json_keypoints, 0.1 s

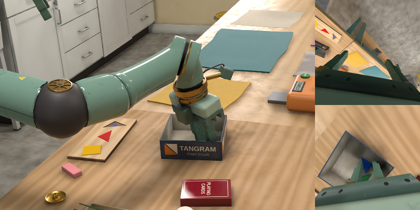R 649 -254 21, 22 10 -97, 42 -91 0, 27. L 357 170 254, 34 0 -94, 0 100 0, 110. Camera 359 -1218 558, 18 90 -40, 97 -23 -8
{"right": {"points": [622.0, -266.1, 137.8, 639.0, -232.5, 21.4, 658.8, -275.6, 21.5]}, "left": {"points": [315.7, 169.8, 367.1, 356.7, 235.0, 254.5, 357.1, 105.0, 254.4]}}

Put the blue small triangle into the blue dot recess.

{"right": {"points": [621.5, -265.8, 154.1, 639.0, -233.4, 37.7, 657.9, -274.2, 37.8]}, "left": {"points": [315.7, 170.0, 367.1, 356.7, 235.2, 254.4, 357.1, 105.2, 254.4]}}
